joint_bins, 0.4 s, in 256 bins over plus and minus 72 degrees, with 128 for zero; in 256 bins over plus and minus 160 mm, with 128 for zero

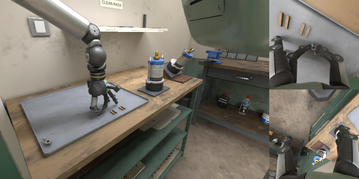R joints 141 36 -124 120 -69 34 79, 449 -183 362, 0 0 -100, 0 100 0, 126, tips 0 -75 145, 23 74 147, 0 74 147, -23 74 147. L joints 85 70 -121 120 -59 -19 111, 350 352 21, -1 0 -100, -91 41 1, 12, tips 0 15 144, 23 -90 139, 0 -15 146, -23 -90 139. Torso joints 832. Base. Camera -153 219 343, 92 -2 -40, -2 -100 2

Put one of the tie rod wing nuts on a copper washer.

128 128 128 128 128 128 128 255 128 128 128 128 128 128 128 128 128 128 128 128 129 129 128 129 127 128 129 0 128 128 128 128 130 129 128 128 128 128 134 132 128 128 128 128
